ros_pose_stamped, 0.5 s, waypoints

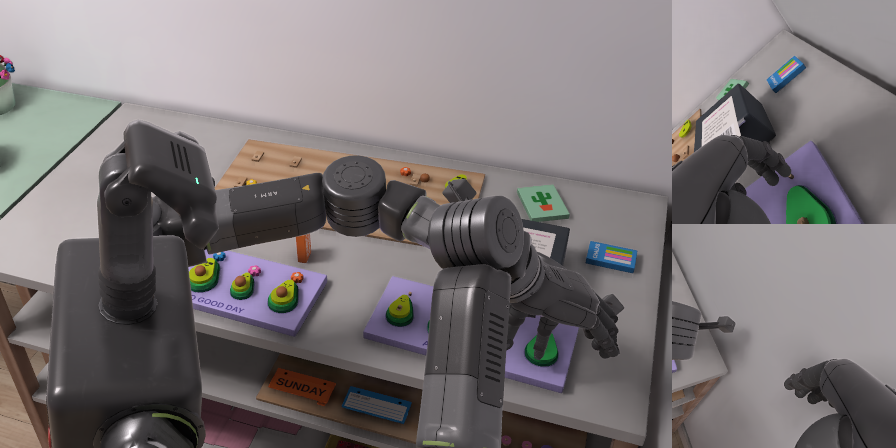R 519 -178 327, 0 0 -100, 100 0 0, 96, tips 15 -12 123, 21 106 124, 4 106 125, -13 107 122, -28 104 102. L 658 63 59, 0 0 -100, -57 -82 0, 69, tips 15 -5 125, 24 -88 126, 7 -89 125, -10 -41 65, -22 -40 59. Base. Camera 173 -760 1034, 14 76 -63, 98 -21 -3
right_pose: {position: {x: 0.5193, y: -0.1783, z: 0.3273}, orientation: {x: -0.707, y: -0.707, z: 0.001, w: 0.001}}
right_gripper: {position: 0.0960}
right_thumb: {thumb_x: 0.0149, thumb_y: -0.0120, thumb_z: 0.1231}
right_index: {index_x: 0.0211, index_y: 0.1056, index_z: 0.1242}
right_middle: {middle_x: 0.0039, middle_y: 0.1063, middle_z: 0.1253}
right_ring: {ring_x: -0.0125, ring_y: 0.1067, ring_z: 0.1216}
right_little: {little_x: -0.0282, little_y: 0.1044, little_z: 0.1022}
left_pose: {position: {x: 0.6584, y: 0.0634, z: 0.0590}, orientation: {x: 0.954, y: -0.300, z: 0.000, w: 0.001}}
left_gripper: {position: 0.0687}
left_thumb: {thumb_x: 0.0148, thumb_y: -0.0048, thumb_z: 0.1246}
left_index: {index_x: 0.0242, index_y: -0.0885, index_z: 0.1256}
left_middle: {middle_x: 0.0066, middle_y: -0.0886, middle_z: 0.1254}
left_ring: {ring_x: -0.0098, ring_y: -0.0408, ring_z: 0.0654}
left_little: {little_x: -0.0216, little_y: -0.0397, little_z: 0.0590}
base: {forward: 0.0000, left: 0.0000, turn_left: 0.000}

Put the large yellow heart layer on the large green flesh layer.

right_pose: {position: {x: 0.5192, y: -0.1786, z: 0.3274}, orientation: {x: -0.707, y: -0.707, z: 0.001, w: 0.000}}
left_pose: {position: {x: 0.6603, y: 0.1489, z: 0.1148}, orientation: {x: 0.954, y: -0.300, z: 0.000, w: 0.001}}
left_gripper: {position: 0.0689}
left_thumb: {thumb_x: 0.0148, thumb_y: -0.0054, thumb_z: 0.1245}
left_index: {index_x: 0.0243, index_y: -0.0879, index_z: 0.1256}
left_middle: {middle_x: 0.0066, middle_y: -0.0887, middle_z: 0.1254}
left_ring: {ring_x: -0.0098, ring_y: -0.0398, ring_z: 0.0664}
left_little: {little_x: -0.0206, little_y: -0.0387, little_z: 0.0598}
